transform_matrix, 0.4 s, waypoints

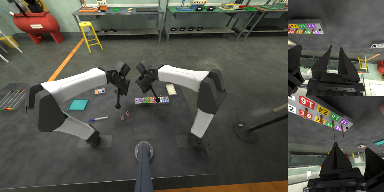R 355 -2 113, 35 36 -86, -72 70 0, 1. L 326 135 125, 46 -9 -89, 19 98 1, 26. Head 0 52. Camera -85 0 638, 62 0 -79, 0 -100 0
right matrix: -0.600 -0.717 0.354 0.355 -0.619 0.697 0.363 -0.002 -0.507 -0.001 -0.862 0.113; gripper: 0.001
left matrix: -0.868 0.194 0.457 0.326 0.174 0.981 -0.086 0.135 -0.465 0.005 -0.885 0.125; gripper: 0.026
head: -0.001 0.908

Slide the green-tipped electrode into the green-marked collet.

right matrix: -0.599 -0.716 0.360 0.356 -0.614 0.698 0.368 0.000 -0.514 0.000 -0.858 0.111; gripper: 0.000
left matrix: -0.868 0.195 0.458 0.326 0.175 0.981 -0.085 0.135 -0.465 0.007 -0.885 0.124
head: -0.001 0.906
